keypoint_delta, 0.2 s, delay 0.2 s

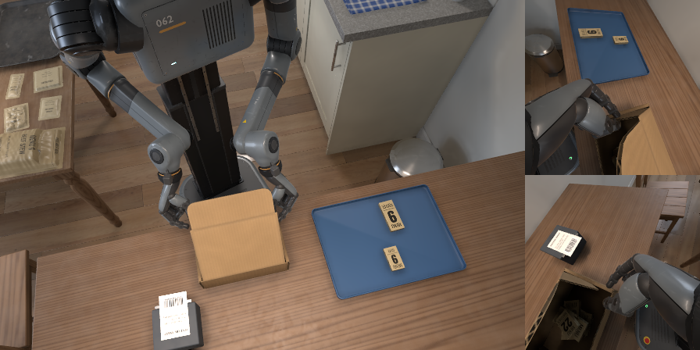R -240 1014 401, 63 66 -41, -78 54 -32, 8, tips 16 29 124, 25 63 125, 6 44 69, -13 41 61. L 14 1013 409, -30 64 -70, -84 -53 -12, 0, tips 16 -35 123, 24 -51 125, 6 -45 64, -14 -43 56. Base. Camera 1147, -2 88 47, 100 3 0

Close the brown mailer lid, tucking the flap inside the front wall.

R468483444539483622504531562t501471500i502528500m500500505r500499505 L500502498497501501497501501t504492498i499505498m500500501r500500501
